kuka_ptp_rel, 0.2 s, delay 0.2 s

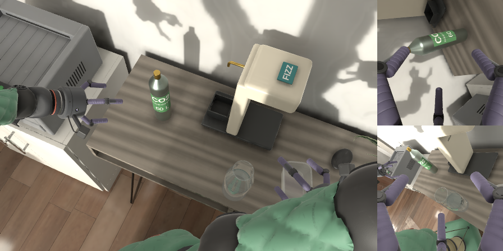R joints 106 -21 34 131 65 77 20, 183 -411 318, 91 10 -41, 6 -99 -10, 102. L joints -4 34 28 84 53 43 -10, 553 -71 234, 3 -81 -59, -47 51 -72, 102. Torso joints 264. Camera 45 -112 1069, 39 -15 -91, -36 -93 0

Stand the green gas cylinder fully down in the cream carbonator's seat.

L: PTP_REL {A1 -2.26, A2 2.31, A3 0.03, A4 -2.53, A5 -2.32, A6 -2.41, A7 -3.15}
